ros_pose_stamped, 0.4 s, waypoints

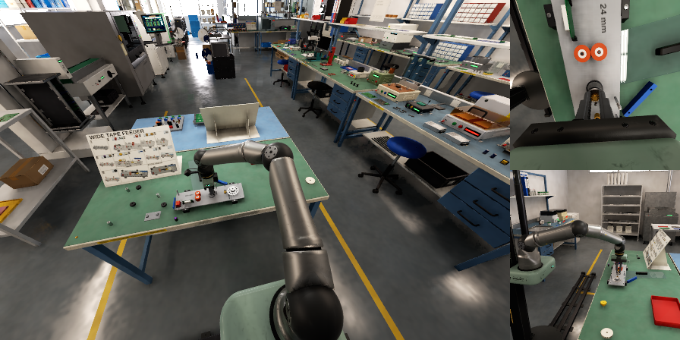R 620 232 861, 0 1 -100, 100 0 0, 14. Base. Camera 13 132 1565, 70 -16 -70, -22 -98 0
pose: {position: {x: 0.6196, y: 0.2319, z: 0.8610}, orientation: {x: -0.707, y: -0.708, z: -0.002, w: 0.002}}
gripper: {position: 0.0139}
base: {forward: 0.0000, left: 0.0000, turn_left: 0.000}

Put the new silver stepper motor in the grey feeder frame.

pose: {position: {x: 0.6195, y: 0.2319, z: 0.8584}, orientation: {x: -0.707, y: -0.708, z: -0.002, w: 0.001}}
gripper: {position: 0.0000}
base: {forward: 0.0000, left: 0.0007, turn_left: 0.000}
